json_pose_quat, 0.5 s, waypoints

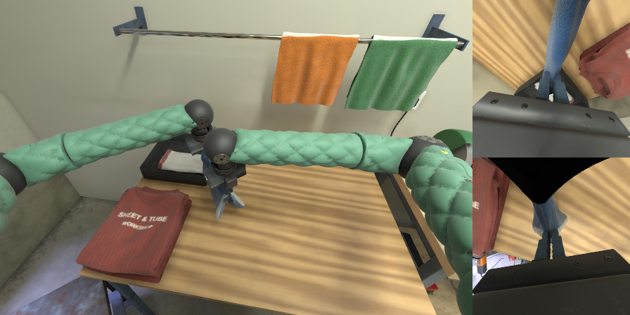R 595 29 1001, 17 -4 -98, 46 -88 12, 6. L 742 106 1002, 18 -3 -98, -46 88 -11, 8. Base. Head 0 41. Camera 150 2 1533, 75 0 -66, 0 -100 0
{"right": {"position": [0.595, 0.029, 1.001], "rotation": [0.041, 0.967, 0.239, 0.080], "gripper": 0.006}, "left": {"position": [0.742, 0.106, 1.002], "rotation": [0.082, -0.241, 0.966, -0.038], "gripper": 0.008}, "base": [0.000, 0.000, 0.000], "head": [0.002, 0.716]}

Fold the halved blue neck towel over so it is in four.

{"right": {"position": [0.671, 0.061, 1.002], "rotation": [0.067, 0.921, 0.368, 0.113], "gripper": 0.007}, "left": {"position": [0.792, 0.177, 1.003], "rotation": [0.114, -0.371, 0.919, -0.065], "gripper": 0.004}, "head": [0.005, 0.717]}
